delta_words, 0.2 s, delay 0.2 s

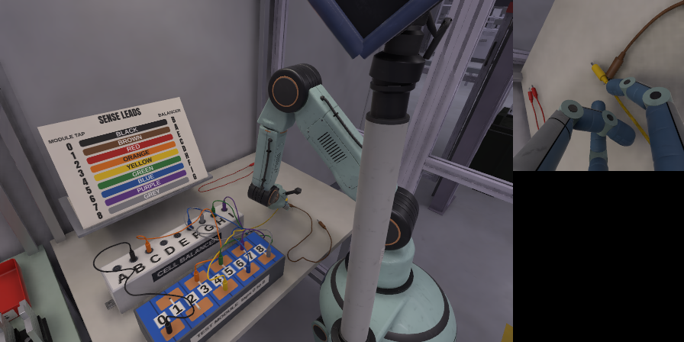R 119 690 870, 34 65 68, -29 76 -58, 28, tips 0 28 102, 17 9 146, -16 9 147. Base. Camera 742, 2 54 84, 100 -3 0

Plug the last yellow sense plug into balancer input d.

R right 7 down 2 away 9 tipnear 1 tipleft 1 close 1m500500500 B500500500
